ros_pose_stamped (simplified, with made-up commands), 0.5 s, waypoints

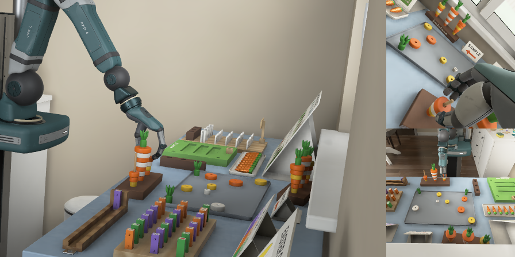R 486 -33 90, 0 0 -100, 99 -11 0, 31, tips 14 24 125, 24 71 126, 6 70 126. Base. Camera 1016 -1806 515, -22 96 -18, 97 24 10
pose: {position: {x: 0.4860, y: -0.0332, z: 0.0899}, orientation: {x: -0.746, y: -0.665, z: 0.000, w: 0.001}}
gripper: {position: 0.0315}
thumb: {thumb_x: 0.0145, thumb_y: 0.0240, thumb_z: 0.1245}
index: {index_x: 0.0239, index_y: 0.0707, index_z: 0.1258}
middle: {middle_x: 0.0061, middle_y: 0.0704, middle_z: 0.1255}
base: {forward: 0.0000, left: 0.0000, turn_left: 0.000}

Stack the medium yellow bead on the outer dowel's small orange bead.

pose: {position: {x: 0.5298, y: -0.0422, z: 0.1340}, orientation: {x: -0.749, y: -0.662, z: -0.001, w: -0.001}}
gripper: {position: 0.0369}
thumb: {thumb_x: 0.0154, thumb_y: 0.0209, thumb_z: 0.1246}
index: {index_x: 0.0240, index_y: 0.0731, index_z: 0.1259}
middle: {middle_x: 0.0060, middle_y: 0.0729, middle_z: 0.1256}
